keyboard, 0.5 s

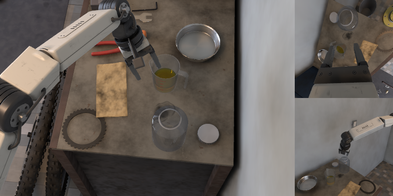R -17 874 535, 38 88 -30, -87 22 -44, 50. Camera 1136, -2 89 46, 100 2 0

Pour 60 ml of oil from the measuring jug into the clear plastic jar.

> d45 f62 w57 k12 q30 l3
